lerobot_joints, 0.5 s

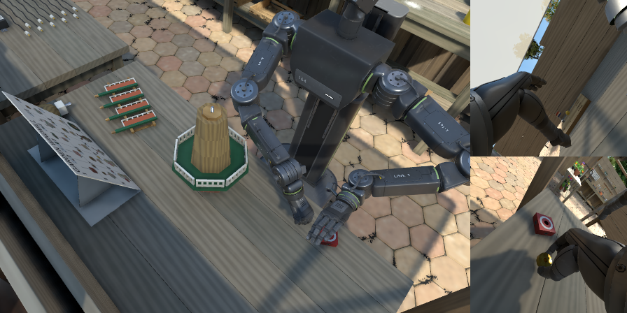R joints 70 -9 -92 64 80 -46 -13, 452 237 32, 0 0 -100, 9 100 0, 14, tips 12 20 104, 13 56 105, 5 38 53, -8 34 49, -18 34 44. L joints 74 80 -100 127 -25 -53 91, 537 323 169, 72 22 -66, -69 22 -68, 81, tips 13 19 98, 17 -97 101, 3 -98 100, -11 -98 98, -24 -96 80. Torso joints 637. Base. Camera 977 345 972, -47 -37 -80, -69 72 8
{"right_j1.pos": 70.5, "right_j2.pos": -9.1, "right_j3.pos": -92.2, "right_j4.pos": 64.2, "right_j5.pos": 80.1, "right_j6.pos": -46.2, "right_j7.pos": -13.4, "right_grip.pos": 17, "right_thumb_x.pos": 12.4, "right_thumb_y.pos": 20.4, "right_thumb_z.pos": 104.3, "right_index_x.pos": 12.8, "right_index_y.pos": 55.7, "right_index_z.pos": 105.2, "right_middle_x.pos": 5.2, "right_middle_y.pos": 37.6, "right_middle_z.pos": 53.3, "right_ring_x.pos": -8.0, "right_ring_y.pos": 33.8, "right_ring_z.pos": 48.5, "right_little_x.pos": -17.9, "right_little_y.pos": 33.7, "right_little_z.pos": 43.6, "left_j1.pos": 73.6, "left_j2.pos": 80.3, "left_j3.pos": -100.2, "left_j4.pos": 127.0, "left_j5.pos": -25.4, "left_j6.pos": -52.5, "left_j7.pos": 90.6, "left_grip.pos": 100, "left_thumb_x.pos": 13.0, "left_thumb_y.pos": 19.2, "left_thumb_z.pos": 98.5, "left_index_x.pos": 17.4, "left_index_y.pos": -96.6, "left_index_z.pos": 100.9, "left_middle_x.pos": 3.0, "left_middle_y.pos": -98.4, "left_middle_z.pos": 100.4, "left_ring_x.pos": -10.9, "left_ring_y.pos": -98.4, "left_ring_z.pos": 97.6, "left_little_x.pos": -23.9, "left_little_y.pos": -95.8, "left_little_z.pos": 79.9, "t1.pos": 636.5, "forward.pos": 0.0, "left.pos": 0.0, "turn_left.pos": 0.0}

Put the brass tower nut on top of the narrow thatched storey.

{"right_j1.pos": 84.6, "right_j2.pos": -3.6, "right_j3.pos": -85.4, "right_j4.pos": 75.4, "right_j5.pos": 86.6, "right_j6.pos": -60.3, "right_j7.pos": -7.4, "right_grip.pos": 0, "right_thumb_x.pos": 13.6, "right_thumb_y.pos": 35.7, "right_thumb_z.pos": 100.4, "right_index_x.pos": 14.8, "right_index_y.pos": 40.8, "right_index_z.pos": 100.3, "right_middle_x.pos": 5.2, "right_middle_y.pos": 37.8, "right_middle_z.pos": 53.1, "right_ring_x.pos": -8.0, "right_ring_y.pos": 34.9, "right_ring_z.pos": 47.4, "right_little_x.pos": -18.0, "right_little_y.pos": 34.9, "right_little_z.pos": 42.5, "left_j1.pos": 73.7, "left_j2.pos": 80.3, "left_j3.pos": -100.2, "left_j4.pos": 127.1, "left_j5.pos": -25.3, "left_j6.pos": -52.5, "left_j7.pos": 90.6, "left_grip.pos": 100, "left_thumb_x.pos": 12.8, "left_thumb_y.pos": 20.0, "left_thumb_z.pos": 98.1, "left_index_x.pos": 17.6, "left_index_y.pos": -100.0, "left_index_z.pos": 98.1, "left_middle_x.pos": 3.0, "left_middle_y.pos": -98.4, "left_middle_z.pos": 100.3, "left_ring_x.pos": -10.8, "left_ring_y.pos": -98.6, "left_ring_z.pos": 97.6, "left_little_x.pos": -23.6, "left_little_y.pos": -95.6, "left_little_z.pos": 80.2, "t1.pos": 636.3, "forward.pos": 0.1, "left.pos": -0.1, "turn_left.pos": 0.0}
